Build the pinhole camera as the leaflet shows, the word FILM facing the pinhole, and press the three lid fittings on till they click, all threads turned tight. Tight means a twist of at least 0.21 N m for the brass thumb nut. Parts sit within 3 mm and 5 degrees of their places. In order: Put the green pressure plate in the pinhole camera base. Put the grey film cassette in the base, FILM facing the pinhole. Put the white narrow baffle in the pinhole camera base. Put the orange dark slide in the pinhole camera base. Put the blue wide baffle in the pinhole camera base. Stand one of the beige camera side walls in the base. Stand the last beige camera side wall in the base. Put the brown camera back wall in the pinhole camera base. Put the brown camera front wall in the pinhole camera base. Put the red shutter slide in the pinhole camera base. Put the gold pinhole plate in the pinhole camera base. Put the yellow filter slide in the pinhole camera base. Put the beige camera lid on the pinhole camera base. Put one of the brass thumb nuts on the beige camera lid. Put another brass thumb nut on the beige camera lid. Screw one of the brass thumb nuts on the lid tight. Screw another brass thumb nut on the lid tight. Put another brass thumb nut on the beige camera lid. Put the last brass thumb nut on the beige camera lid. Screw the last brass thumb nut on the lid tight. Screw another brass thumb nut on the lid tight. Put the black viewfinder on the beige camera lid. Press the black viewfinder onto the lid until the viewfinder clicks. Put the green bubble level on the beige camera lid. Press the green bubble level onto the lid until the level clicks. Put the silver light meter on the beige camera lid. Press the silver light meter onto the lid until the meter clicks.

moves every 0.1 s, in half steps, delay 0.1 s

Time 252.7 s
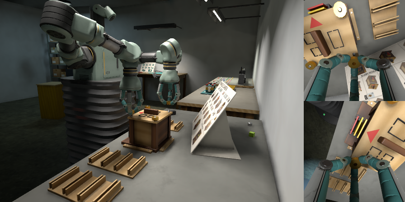C513 R478556451500600500586500448020t500484646i517510647m484509646e428473409 L521550471500600500522500598020t500517646i517491646m484491646e529499540

Rt502513494i478487487 L500524500t499481490
Rt502513494i476486485 L500524500t499481490
Rt502513494 L499520501t499481490
Rt502513494m517493491 L500514503t499481490
Rt502513494 L498508504t499481490
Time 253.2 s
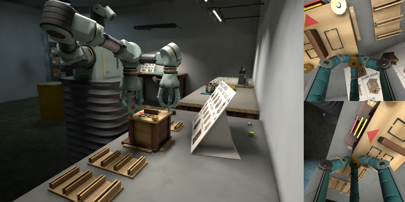C513 R478556451500600500586500448021t500483646i517510647m484510646e428473409 L522555470500600500521500598020t500517646i517491646m484491646e529502540

Rt502513494 Lt499481490
Rt502513494 Lt499481490
Rt502513494 Lt499481490
Rt502513494 Lt499481490
Rt502513494 L498502504t499481490
Rt502513494 L498492504t499482490
Rt502513494 L498480504t499482490
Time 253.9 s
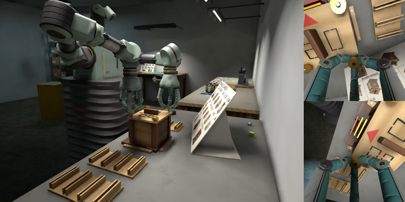C513 R478556451500600500586500448021t500483646i517510647m484509646e428473409 L522555470500600500521500598020t500517646i516491646m484491646e529503540

Rt502513494 L498470504t499481490
Rt502513494 L498464504t499481490
Rt502513494 L497472503t499481490
Rt502513494 Lt499481490
Rt502513494 Lt499481490
